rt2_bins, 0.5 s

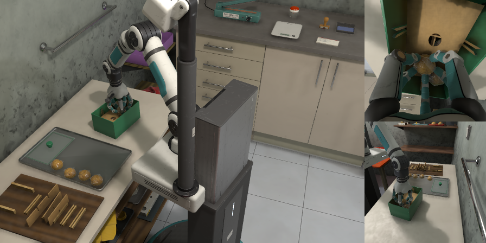R 590 -191 84, -3 -6 -100, 78 -62 2, 42, tips 0 -30 146, 27 -9 146, 17 23 146, -17 23 147, -27 -9 146. Base. Camera -548 920 1223, 45 -65 -62, -82 -57 0

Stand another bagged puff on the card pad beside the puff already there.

0 128 128 128 128 128 128 181 128 124 129 131 127 129 130 130 129 125 131 129 125 127 128 128 128 128
